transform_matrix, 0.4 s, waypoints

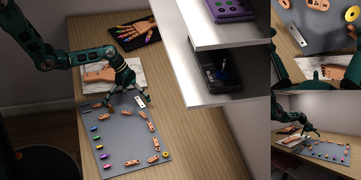R 519 41 28, 8 3 -100, -77 63 -4, 148, tips 0 -108 135, 95 55 137, -95 55 137. Base. Camera 336 -1238 1389, 12 69 -72, 99 -16 0
matrix: -0.627 -0.775 0.080 0.519 -0.776 0.631 0.031 0.041 -0.075 -0.042 -0.996 0.028; gripper: 0.148; thumb: 0.000 -0.108 0.135; index: 0.095 0.055 0.137; middle: -0.095 0.055 0.137
base: 0.000 0.000 0.000

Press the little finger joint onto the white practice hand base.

matrix: -0.633 -0.770 0.084 0.523 -0.771 0.637 0.031 0.045 -0.077 -0.045 -0.996 0.027; middle: -0.094 0.054 0.137
